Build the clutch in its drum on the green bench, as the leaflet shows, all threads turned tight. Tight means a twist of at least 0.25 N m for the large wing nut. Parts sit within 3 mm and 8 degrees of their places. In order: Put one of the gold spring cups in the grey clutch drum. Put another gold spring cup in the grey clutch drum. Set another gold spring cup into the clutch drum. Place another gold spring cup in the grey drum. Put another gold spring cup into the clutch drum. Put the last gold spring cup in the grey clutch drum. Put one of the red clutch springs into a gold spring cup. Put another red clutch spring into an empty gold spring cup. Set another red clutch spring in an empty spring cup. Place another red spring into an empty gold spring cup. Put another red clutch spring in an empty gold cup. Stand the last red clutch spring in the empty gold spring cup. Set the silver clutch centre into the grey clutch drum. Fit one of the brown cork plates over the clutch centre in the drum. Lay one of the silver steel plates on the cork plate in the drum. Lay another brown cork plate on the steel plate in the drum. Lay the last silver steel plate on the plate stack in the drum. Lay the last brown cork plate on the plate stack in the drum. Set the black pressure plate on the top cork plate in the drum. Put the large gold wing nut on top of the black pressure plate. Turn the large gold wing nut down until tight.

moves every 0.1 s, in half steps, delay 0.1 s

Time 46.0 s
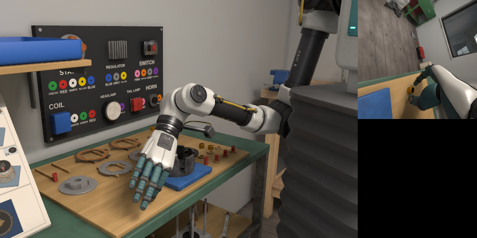C516 R483593420458591494504496400061t519526625i521568627m504639614r484634608l465618591e574561466

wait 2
Rt500506500i501494500
hold
Ri500493499
Ri500495499
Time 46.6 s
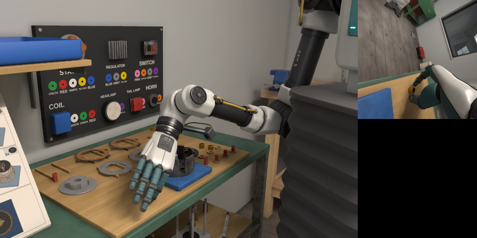C516 R483593420458591494504496400054t520531625i522563627m504639614r484634608l465618591e574561466

Ri499495498
Rt500502499i499494498
Rt500504498i499493498
Rt500506497i500492497
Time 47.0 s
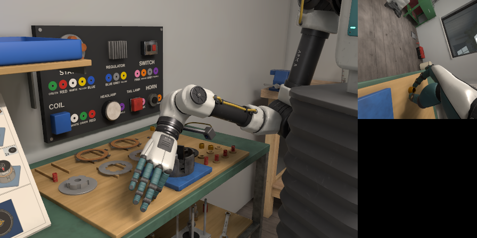C516 R483593420458591494504496400054t519530625i521560626m504639614r484634608l465618591e574561466

Rt500507497i500492497
Rt500508498
hold
hold
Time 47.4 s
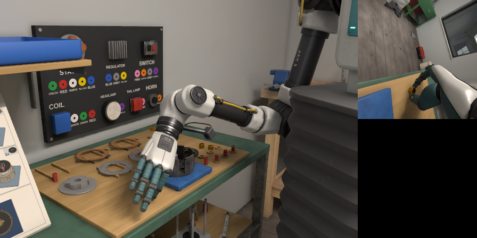C516 R483593420458591494504496400053t519530624i521558625m504639614r484634608l465618591e574561466

R500484498
R500466498
R500448500
R502436502500498500500
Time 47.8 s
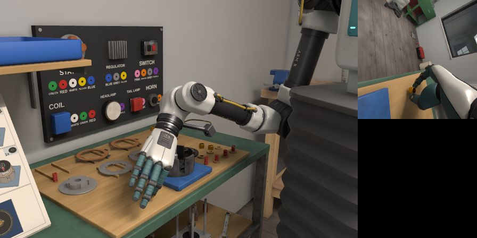C516 R483589420458591494504496400053t519530624i521558625m504639614r484634608l465618591e573561466

R503442510500496500500
R505456521500494500500
R509468545500488500500
R514476565500484500500
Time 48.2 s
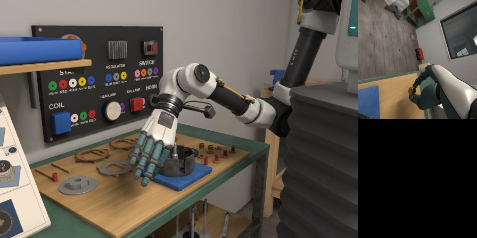C516 R483578424458591492508495400053t519531624i521558625m504639614r484634608l465618591e569559477

R515480577500480500500
R518480578500478500500
R518482578500478500500
R517486572500480500500
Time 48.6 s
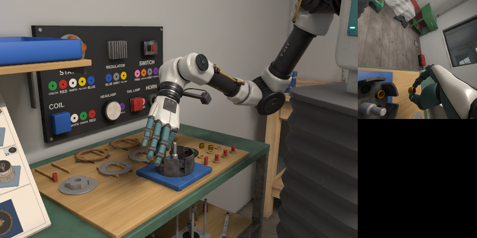C516 R486574440460590487523496403053t519531624i521558625m504639614r484634608l465618591e566543510

R513494559500484500500
R508506539500488500500
R503524520
R501542508500498498500
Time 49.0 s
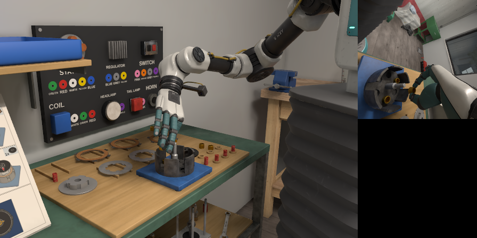C516 R489575452461590482533496406053t519531624i521558625m504639614r484634608l465618591e564529523

R500546502
R500538500
R500522498
hold
